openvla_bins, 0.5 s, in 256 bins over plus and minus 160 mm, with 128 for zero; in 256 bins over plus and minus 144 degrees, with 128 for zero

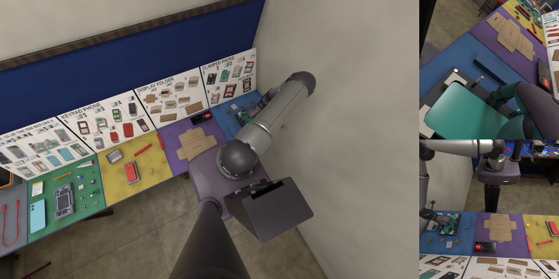R 293 -143 1023, 0 35 94, -90 40 -15, 85, tips 15 -3 124, 24 97 126, 6 96 125, -10 43 59, -22 40 53. Base. Camera 933, 0 -36 -93

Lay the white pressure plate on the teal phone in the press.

129 119 101 128 130 133 235 128 127 128 128 129 127 128 128 128 128 126 132 127 128 130 128 128 128
